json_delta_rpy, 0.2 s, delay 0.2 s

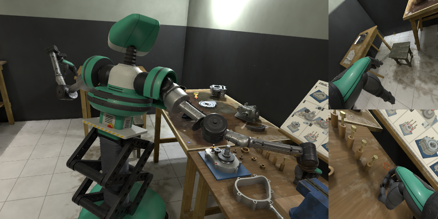R 169 -840 -4, 0 0 -100, 93 -36 0, 3, tips 18 34 106, 19 59 107, 7 45 63, -10 42 56, -22 42 51. L 241 677 168, 0 0 -100, -100 0 0, 96, tips 15 12 123, 21 -106 124, 4 -106 125, -13 -107 122, -28 -104 102. Base. Camera -710 -660 581, 81 44 -39, 50 -86 6

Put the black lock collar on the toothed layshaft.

{"right": {"position": {"x": -0.5, "y": -0.1, "z": 45.8}, "grip": 0.01, "thumb": {"thumb_x": 0.0, "thumb_y": -2.0, "thumb_z": 1.0}, "index": {"index_x": 0.0, "index_y": 2.0, "index_z": 0.1}, "middle": {"middle_x": 0.0, "middle_y": -1.0, "middle_z": 2.1}, "ring": {"ring_x": 0.1, "ring_y": -0.7, "ring_z": 2.7}, "little": {"little_x": 0.6, "little_y": -1.0, "little_z": 2.1}}}
